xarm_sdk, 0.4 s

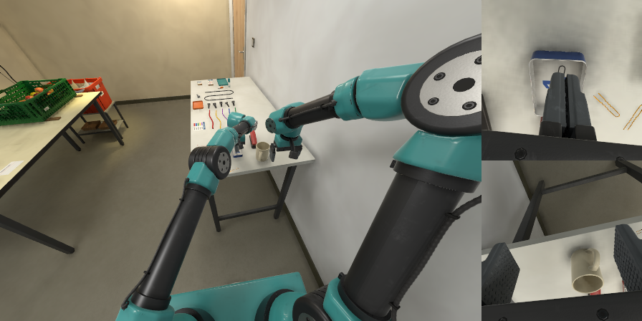R 527 -270 216, 0 0 -100, 0 100 0, 94. L 790 -98 56, -1 0 -100, 10 100 0, 1. Camera 51 -12 685, 71 -10 -70, -15 -99 0
right.set_servo_cartesian([526.9, -269.8, 216.0, -180.0, 0.0, -180.0])
right.set_gripper_position(850)
left.set_servo_cartesian([790.3, -98.0, 56.2, -179.9, -0.5, 174.4])
left.set_gripper_position(6)

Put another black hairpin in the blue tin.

right.set_servo_cartesian([526.8, -269.7, 216.0, -180.0, 0.0, -180.0])
left.set_servo_cartesian([795.1, -99.3, 55.2, -179.9, -0.3, 175.9])
left.set_gripper_position(0)
